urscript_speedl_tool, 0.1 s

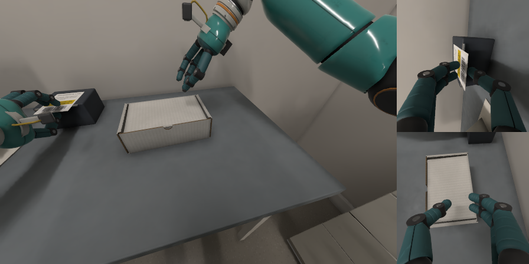R -35 132 352, -59 81 -9, -20 -4 98, 32, tips 0 -30 146, 12 19 147, -12 19 147. L -377 184 291, -22 31 93, 7 95 -30, 15, tips 0 17 146, 12 -14 147, -12 -17 147. Base. Head -14 42. Camera 1024, 0 67 74, 100 0 0

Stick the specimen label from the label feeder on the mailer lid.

speedl(in_tool([0.015, -0.005, -0.027, -0.12, -0.51, -0.20]), a=5) # right
rq_move(221) # right
set_thumb([0.000, 0.043, 0.000]) # right
set_index([0.000, 0.000, 0.000]) # right
set_middle([0.000, 0.000, 0.000]) # right
speedl(in_tool([0.000, 0.000, 0.000, 0.00, 0.00, 0.00]), a=5) # left
rq_move(243) # left
set_thumb([0.000, -0.015, 0.000]) # left
set_index([0.000, 0.017, 0.000]) # left
set_middle([0.000, 0.014, 0.000]) # left
set_base([0.000, 0.000, 0.00])
set_head([0.00, 0.00])
